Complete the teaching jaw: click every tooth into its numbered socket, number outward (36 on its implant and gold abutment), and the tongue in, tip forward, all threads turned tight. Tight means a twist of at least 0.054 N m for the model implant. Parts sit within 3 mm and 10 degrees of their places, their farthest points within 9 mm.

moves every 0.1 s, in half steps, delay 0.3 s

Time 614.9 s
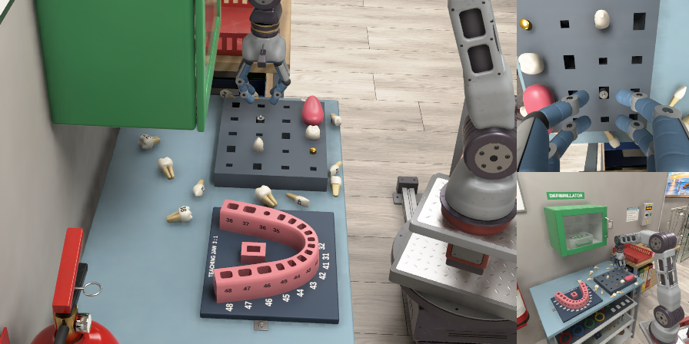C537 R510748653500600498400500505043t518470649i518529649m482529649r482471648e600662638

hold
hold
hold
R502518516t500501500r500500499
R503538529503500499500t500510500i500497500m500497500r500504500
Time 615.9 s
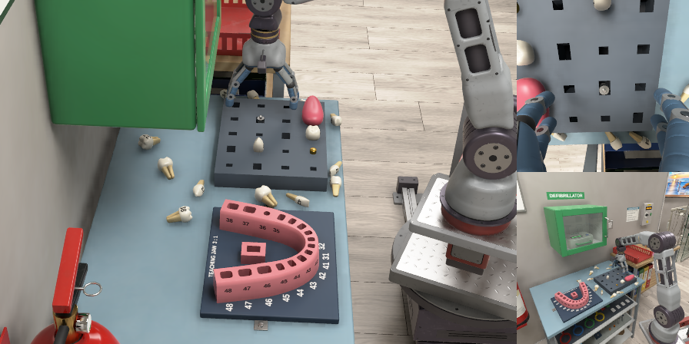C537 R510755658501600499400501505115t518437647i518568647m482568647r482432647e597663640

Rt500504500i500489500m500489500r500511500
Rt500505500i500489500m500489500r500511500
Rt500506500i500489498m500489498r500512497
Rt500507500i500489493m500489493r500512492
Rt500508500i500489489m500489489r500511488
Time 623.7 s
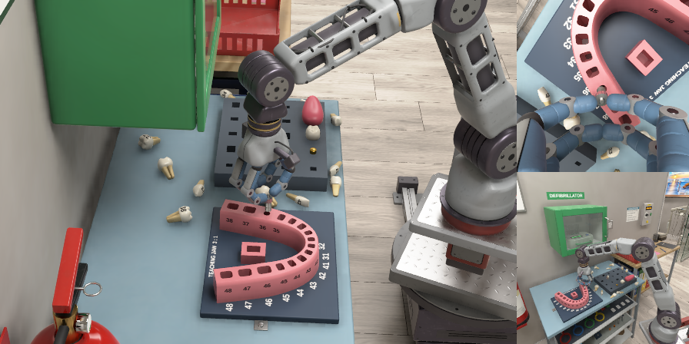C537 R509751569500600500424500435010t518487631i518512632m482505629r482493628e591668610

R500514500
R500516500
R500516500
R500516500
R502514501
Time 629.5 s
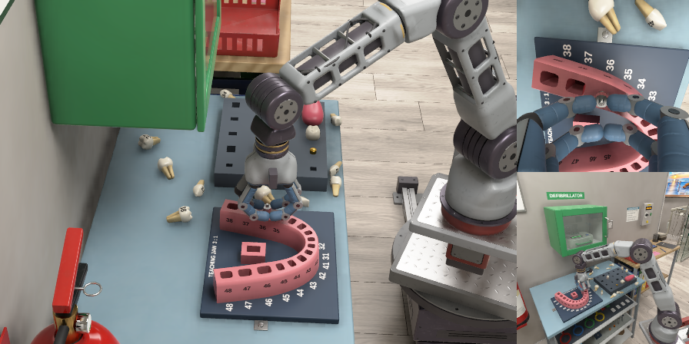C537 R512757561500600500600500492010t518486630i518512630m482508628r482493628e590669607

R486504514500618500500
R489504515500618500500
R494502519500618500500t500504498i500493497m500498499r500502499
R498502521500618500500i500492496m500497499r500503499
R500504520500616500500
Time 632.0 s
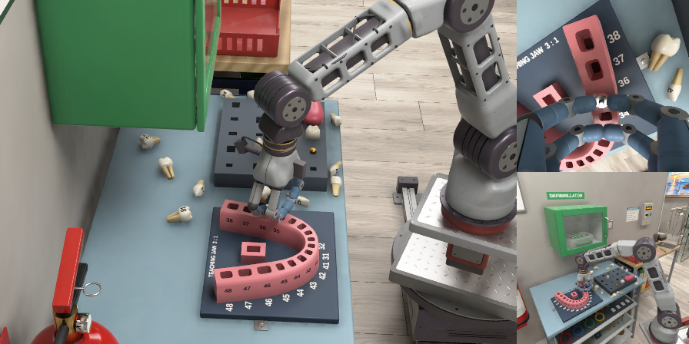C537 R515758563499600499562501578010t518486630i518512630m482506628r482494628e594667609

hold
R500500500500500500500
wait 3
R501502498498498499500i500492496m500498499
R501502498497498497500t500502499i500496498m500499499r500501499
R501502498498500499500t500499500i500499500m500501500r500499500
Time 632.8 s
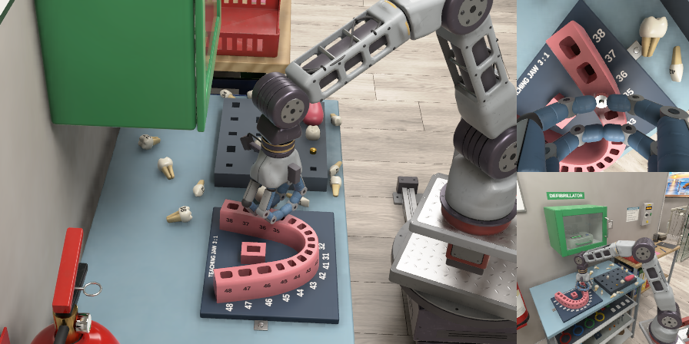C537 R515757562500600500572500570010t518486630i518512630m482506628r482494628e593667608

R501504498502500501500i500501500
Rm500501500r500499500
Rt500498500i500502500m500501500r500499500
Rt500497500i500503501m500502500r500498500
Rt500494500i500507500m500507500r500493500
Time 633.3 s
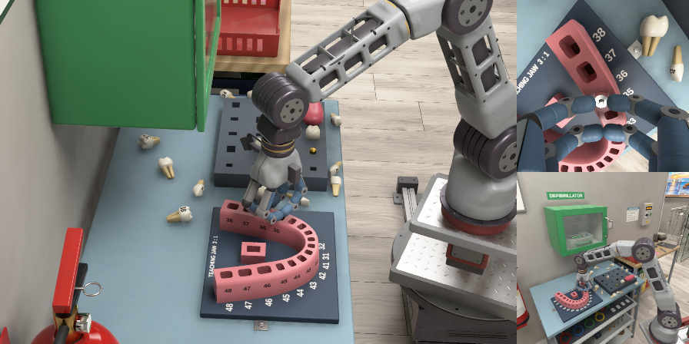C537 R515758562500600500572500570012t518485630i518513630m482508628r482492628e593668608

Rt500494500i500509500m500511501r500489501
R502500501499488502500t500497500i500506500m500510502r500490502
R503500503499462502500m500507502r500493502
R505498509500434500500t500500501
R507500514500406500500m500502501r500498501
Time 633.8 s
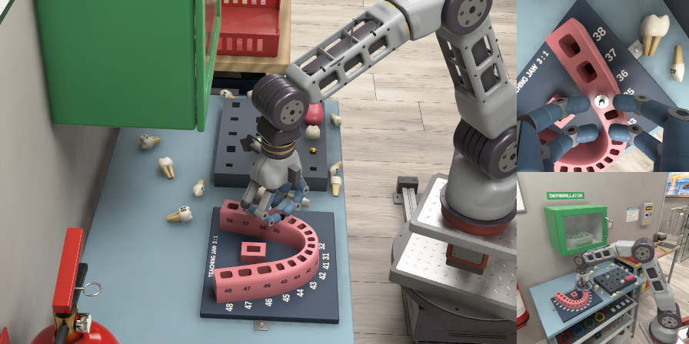C537 R515758562500600500569500572026t518479630i518521630m482517629r482483629e593667608

R506500518502390501500
R501500518502384501500
R497500518500384500500
R493500517500382500500
R490500513502382501500
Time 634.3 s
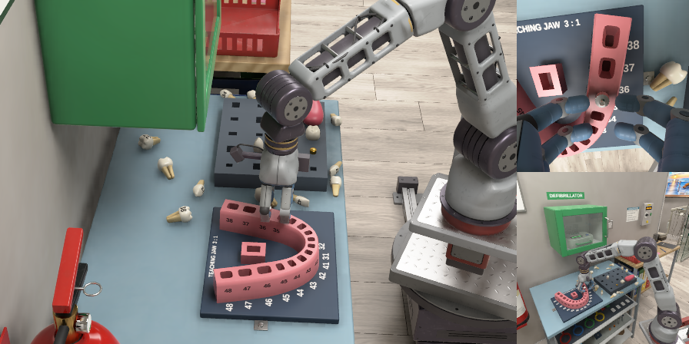C537 R516758566500600500491500600027t518478631i518521630m482521630r482480630e595666610

R488500512502384501500
R485500511500384500500
R484500506500382500500
R484500502500382500500
R481500499502382501500
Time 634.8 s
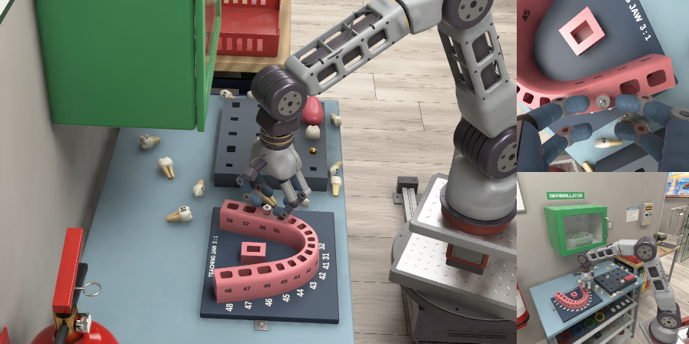C537 R513758569500600499408500539027t518478631i518521630m482521630r482480630e593667611

R483502495502382501500
R484500491500384500500
R488498488500384500500
R491500485502382501500
R494500482502382501500
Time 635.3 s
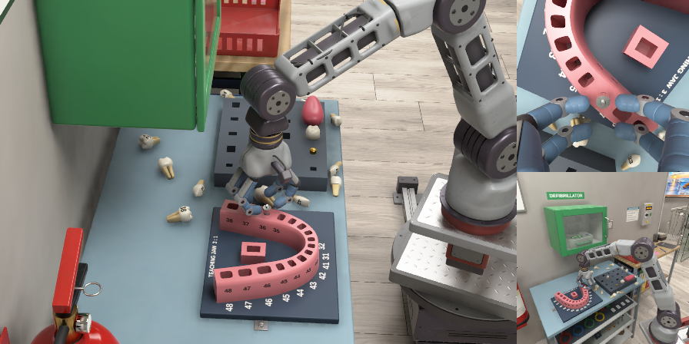C537 R509758568500600500423500436027t518478631i518521630m482521630r482479630e590668610

R496500483500384500500
R499500482500384500500
R503500482500382500500
R509502484500382500500
R512500488500384500500
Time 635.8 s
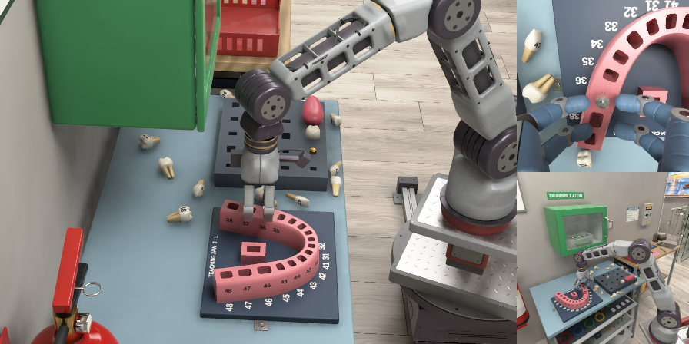C537 R507758564500600500520500402027t518478631i518521630m482521630r482479630e588670608

R514500488502384501500
R516500492502382501500
R517500496500392500500
R513500499500414500500
R508500501500442500500
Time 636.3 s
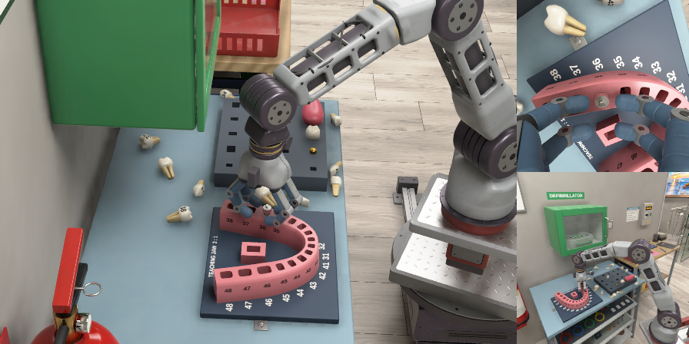C537 R511758561500600500596500473027t518478631i518521630m482521630r482479630e589670606

R504500502500472500500
R500500500
hold
hold
Rt500504500i500497500m500497500r500503500
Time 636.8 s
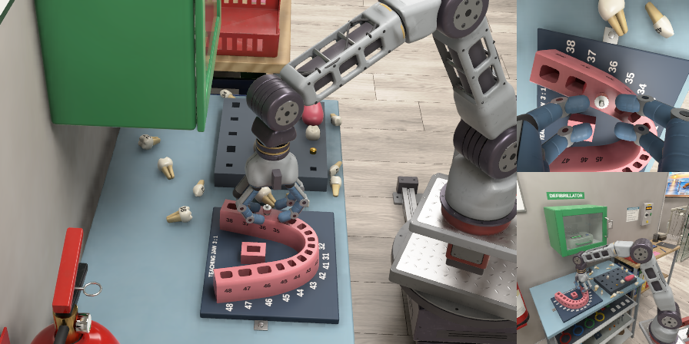C537 R513758561500600500598500518027t518478631i518521630m482521630r482479630e591669607

Rt500506500i500495500m500495500r500505500
hold
Rt500504500i500495500m500495500r500505500
Ri500495500m500495500r500505500
Rt500503500i500495500m500495500r500505500
Rt500498499i500495500m500496500r500504500
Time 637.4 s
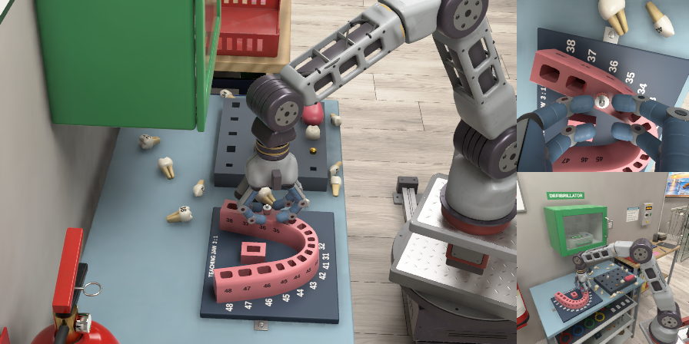C537 R513758561500600500598500518016t518484631i518516630m482516630r482484630e591669607

Rt500500499i500498499m500499499r500501499
Rt500502497i500496497m500497497r500503497
R500500500t500503498
Rt500504499i500495498m500496499r500504499
hold
Ri500495498
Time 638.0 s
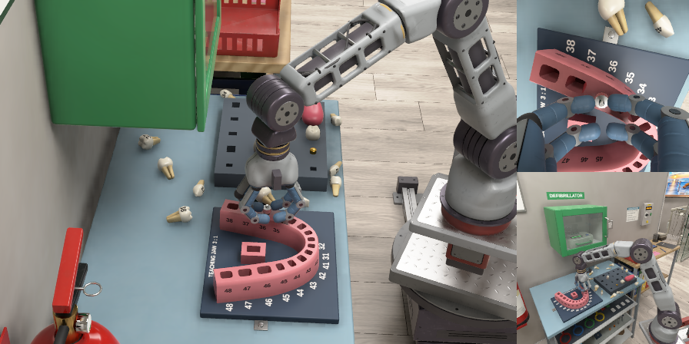C537 R513758561500600500598500518011t518485629i518513630m482510629r482490629e591669607

hold
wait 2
R500500500500504500500
R496500500500526500500
R491502501500554500500
R487502501498584499500
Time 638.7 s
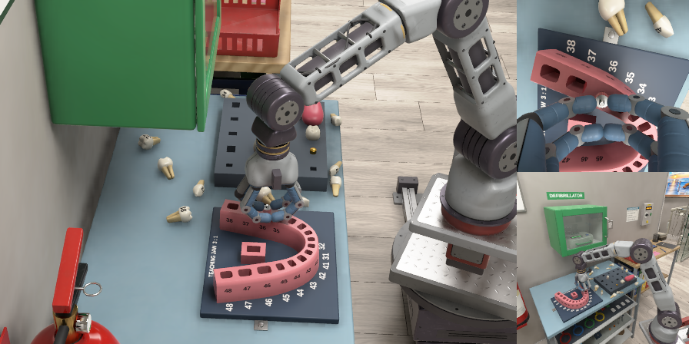C537 R513758561500600500599500517010t518486630i518513630m482507629r482493629e591669607

R485502505498604499500
R485502509500614500500
R486504512500618500500
R489504515500618500500
R492504518498618499500i500493497m500498499r500502499
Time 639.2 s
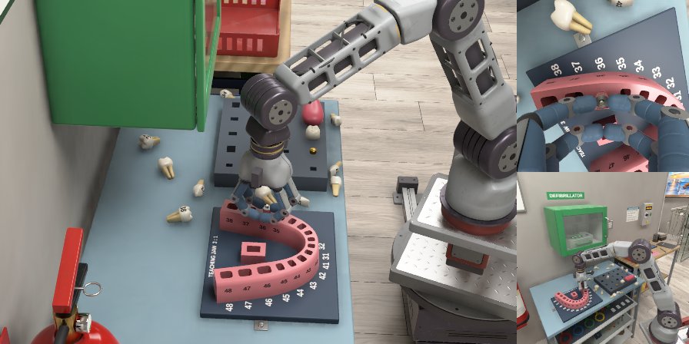C537 R509758561500600500582500443010t518486630i518513630m482507629r482493629e589670606

R497504518498618499500t501504498m500497498r500503498
R500504520500618500500i500491496
R505504519500618500500
R508504518500618500500
R513504516500618500500
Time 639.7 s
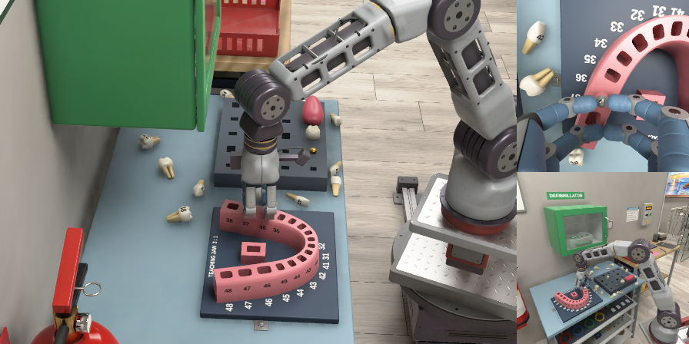C537 R507758566500600500487500401010t519487630i518513630m482507628r482493628e588670608

R516504513500618500500
R518504510500618500500
R519504506500616500500
R519504501500616500500
R519504497498618499500
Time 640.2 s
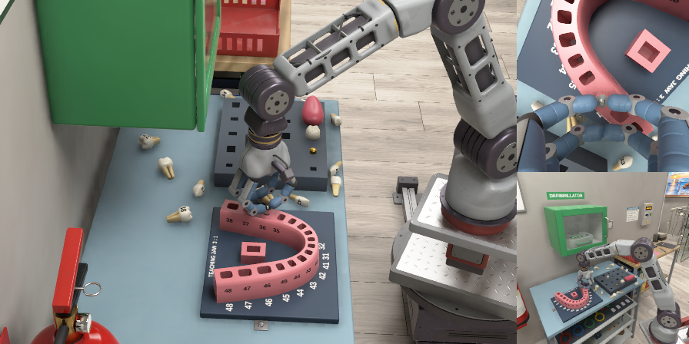C537 R510758569500600500406500466010t519487630i518513630m482507628r482494628e591668610

R518504492498618499500
R517504490500618500500
R514502486500618500500
R511502485501618498500
R507504483499616497500
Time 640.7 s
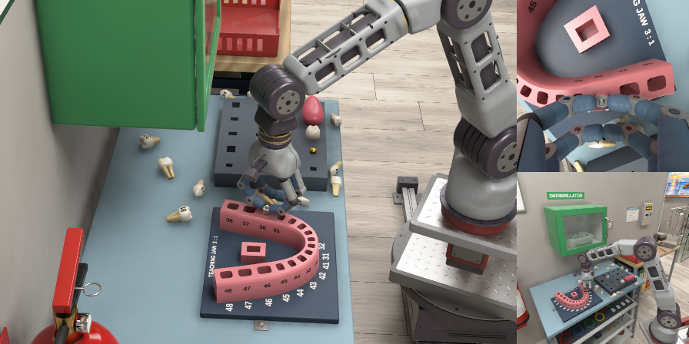C537 R515758569500600499426500567010t519486630i518513630m482507628r482494628e594666611

R503504482500616500500
R500504480500618500500
R494504482498614499500
R493504486498596499500
R493504491500572500500
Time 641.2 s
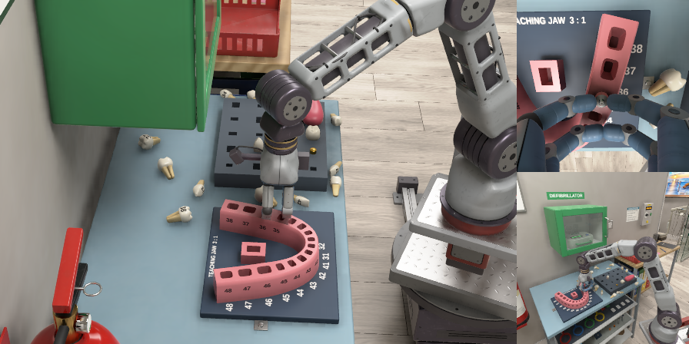C537 R516758564500600500525500597010t519486630i518512630m482507628r482494628e594667609

R496504494500540500500
Rt499505498i501492496
Ri501492496
Ri501492496
R500500500500500500500i501492496
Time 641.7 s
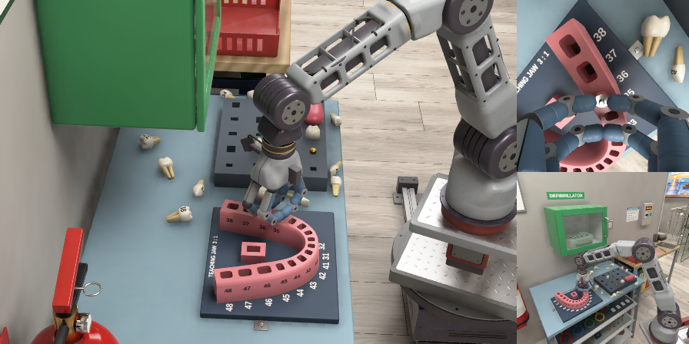C537 R515758562499600500572501570010t519486630i518512630m482507628r482494628e593667608

Ri501492496
Ri501491496
Ri501491495r500503498
Rt500504498i501492496r500502499
R500502500499498497500t500502499i501497498m500499499r500501499
R501502498497498497500t500499500i500501500m500501500r500499500
R501504498
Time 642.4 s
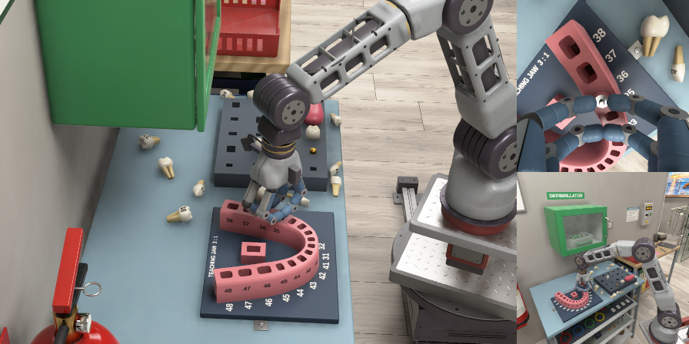C537 R515758562499600500572501569010t518486630i518512631m482507628r482494628e593667608

R500504500502500501500i500501500m500501500r500499500
Rt500498500i500502500m500501500r500499500
R500502500t500497500i500503501m500503500r500497500
Rt500493500i500507501m500508501r500492501
Ri500507501m500511502r500489502
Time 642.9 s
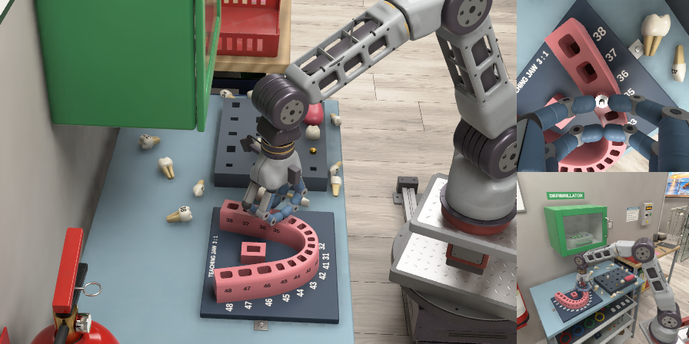C537 R515758562500600500572500570013t518485630i518514630m482508628r482492628e593668608

Ri500505500m500510502r500490502
R502500501500492500500t500499500
R503500503500468500500
R505500509500440500500
R505500513500412500500
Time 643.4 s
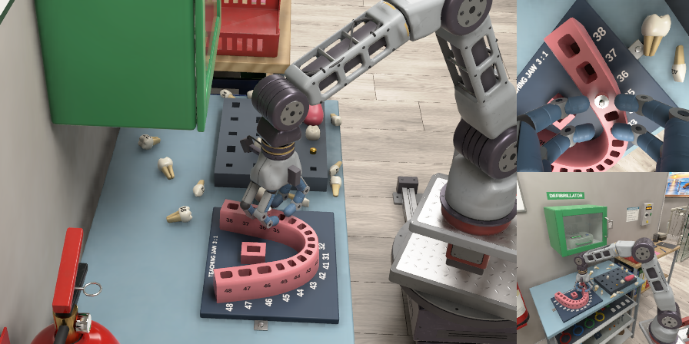C537 R515759562500600500570500571027t518478630i518521631m482519630r482481630e593668608

R505498515500392500500
R502500516500384500500r500499501
R499500519500382500500
R495500517502382501500
R492500514501384503500
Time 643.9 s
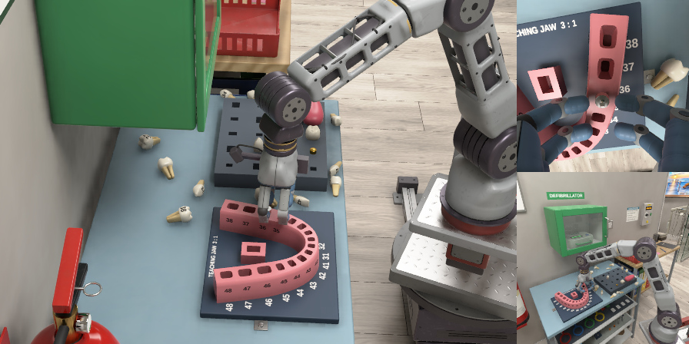C537 R516759565500600500495500600027t518478630i518521631m482520630r482480630e594667610

R488500512500384500500
R485500511500382500500
R484500508500382500500
R483500504500382500500
R483500499502382501500
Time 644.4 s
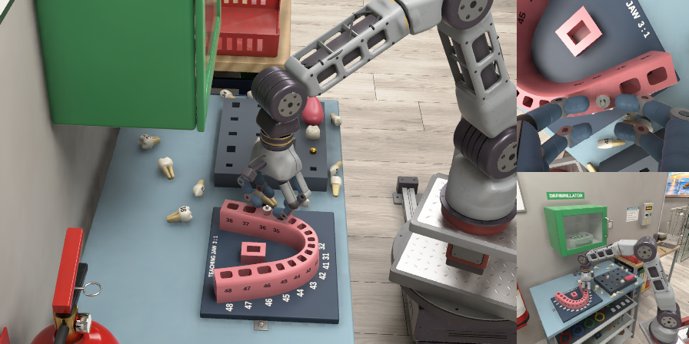C537 R514759569500600500409500542027t518478630i518521631m482520630r482479631e593667611

R483500495502384501500
R484500491500384500500
R486500488500382500500
R488500486500382500500
R492500484502384501500
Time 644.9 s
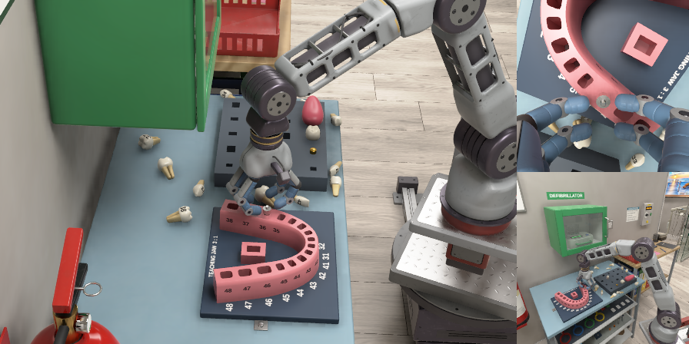C537 R509758569500600500420500440027t518478630i518521631m482520630r482479631e590668610

R496500483502384501500
R501500483500382500500
R504500484500382500500
R507500483500384500500
R511500485500384500500
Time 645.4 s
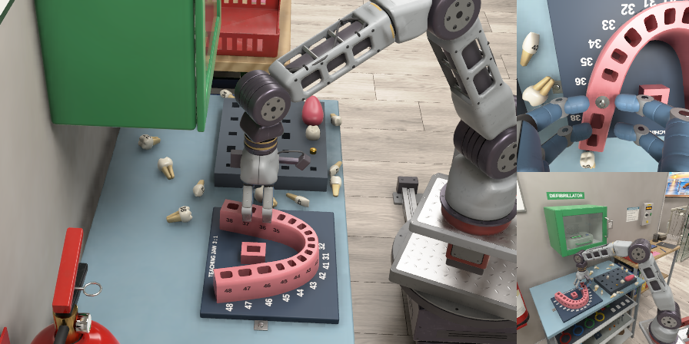C537 R507758564500600500516500401027t518478630i518521631m482520630r482479631e588670608

R514502488500382500500
R516500492502382501500
R516500494502390501500
R514500497500410500500
R511500500500434500500
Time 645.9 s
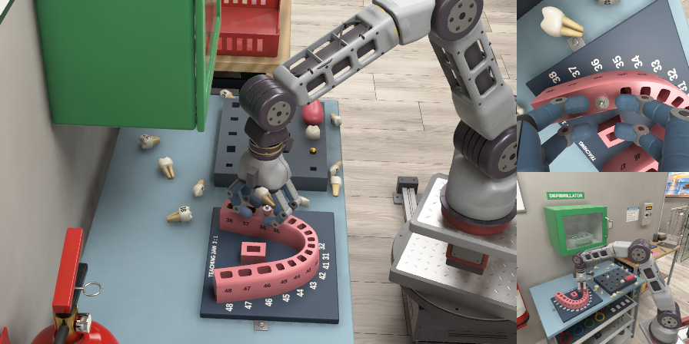C537 R511759561500600500595500469027t518478630i518521631m482520630r482479631e589670606

R504498502500466500500
R500500500
hold
hold
Rt500503501i500497500m500498501r500503500
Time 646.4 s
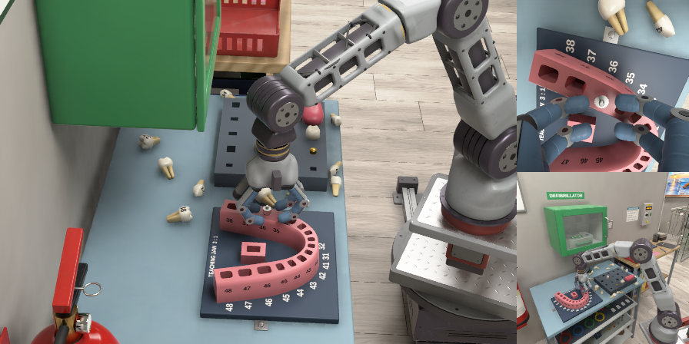C537 R513759561500600500598500518027t518478630i518521631m482520630r482479631e591669607

Rt500505501i500495500m500496501r500505500
Ri500495500r500505500
Rt501504500i500495500m500495500r500505500
Rt501503500i500495500m500495500r500505500
Rt500503500i500495500m500495500r500505500
Rt500503500i500495500m500495500r500504500
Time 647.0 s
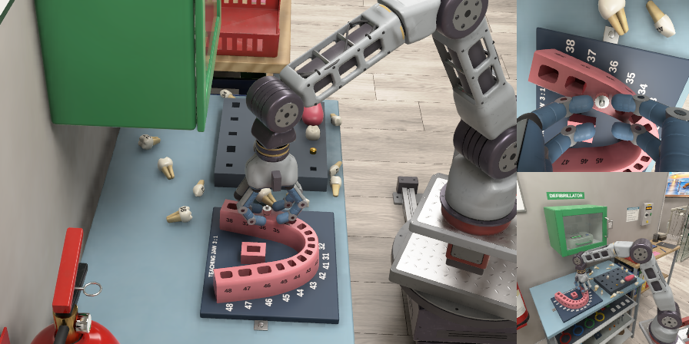C537 R513759561500600500598500518017t518483631i518516631m482516631r482484631e591669607

Rt500500499i500498499m500498499r500502499
Rt500502497i500495496m500496497r500504497
Rt500504497i500492495m500494496r500506496
R500500500t500503498i500493496m500495497
Rt500501500i500496498m500500499r500501500
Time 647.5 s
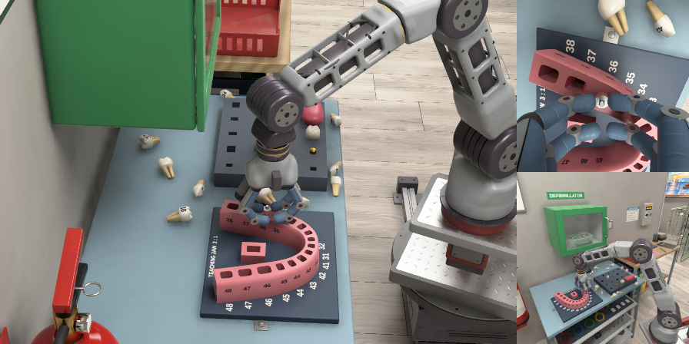C537 R513759561500600500598500518012t519485630i518513631m482510630r482490630e591669607

hold
Rt500501499
Rt500504499i500493498m500498500r500502500
R498500499500506500500
R494500500500530500500
R491502501500560500500i500493497
R486502503498590499500
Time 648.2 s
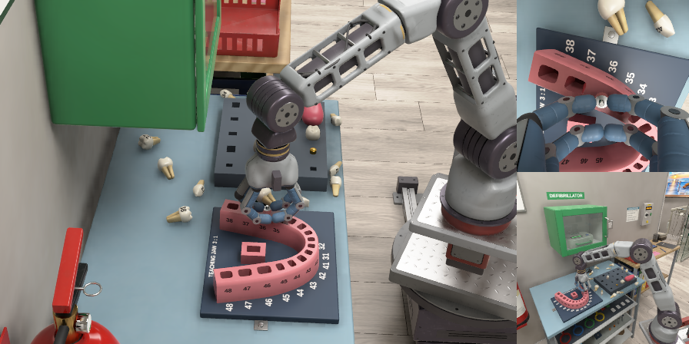C537 R513758561500600500599500516010t519486630i518512631m482508628r482493629e591669607

R484504506498608499500
R485504511500616500500
R486504514500618500500
R489504515500618500500
R493504517500618500500
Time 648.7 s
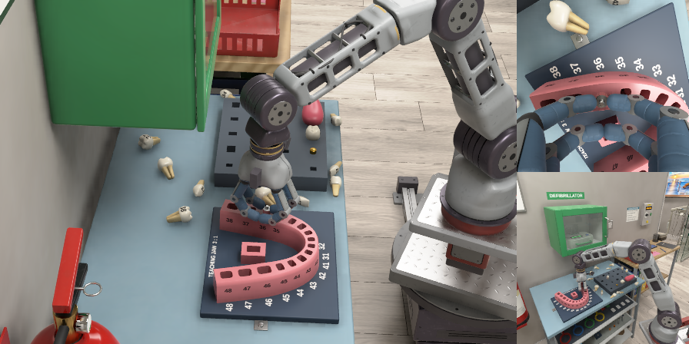C537 R509758561500600500579500439010t519486630i518512631m482507628r482494629e588670606

R497504518498618499500
R500504520498618499500
R505504519500618500500
R509504519500616500500
R513504516500616500500
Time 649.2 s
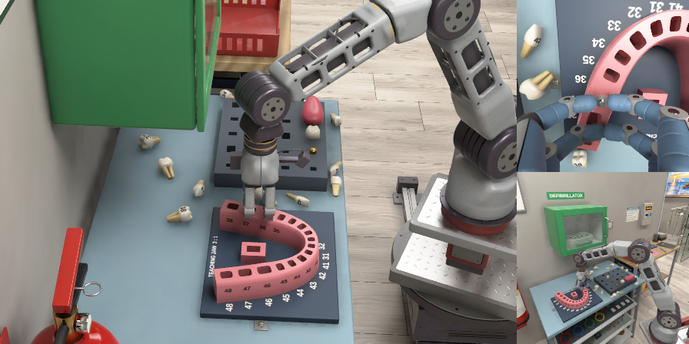C537 R507758566500600500482500402010t519486630i518512631m482507628r482494629e588670608

R516504513500618500500
R518504510500618500500i500492496
R519504506498618499500
R519504501498618499500
R520504498501618498500
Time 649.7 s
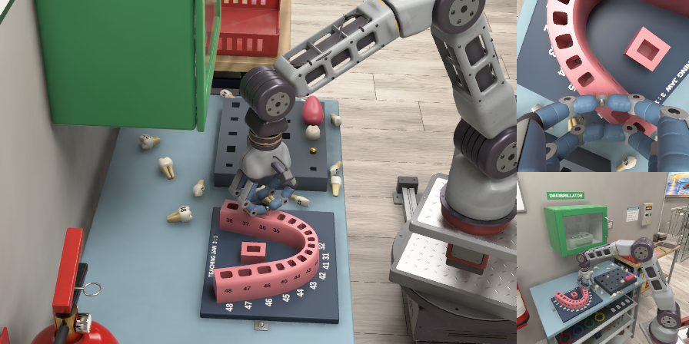C537 R510759569500600500405500470010t519487630i518513631m482507628r482494629e591668610

R518502492501616498500
R517502490500616500500
R514504486500618500500
R511504485498618499500
R507502483498616499500
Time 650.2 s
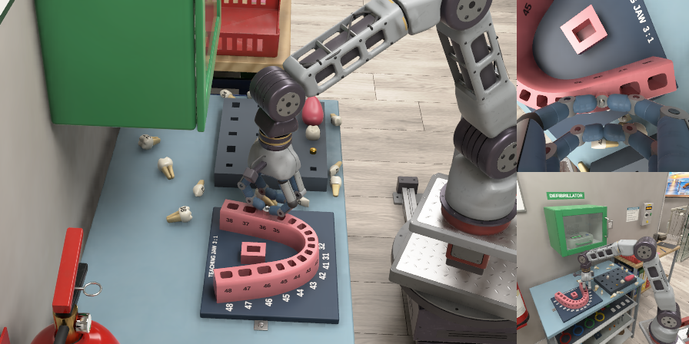C537 R515759568500600500429500570010t519487630i518513631m482507628r482494629e594666611

R503502482501616498500
R499504482501618498500
R496504483500612500500
R495504487498592499500
R495502491498564499500
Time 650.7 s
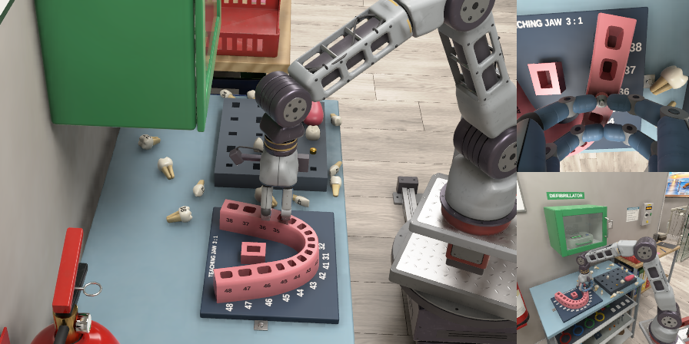C537 R516759564500600500529500596010t519486630i518512631m482507628r482494629e594667609

R498502495500534500500
hold
hold
R500502500497498497500t500502499
Rt500501500i500497499m500499500r500501500
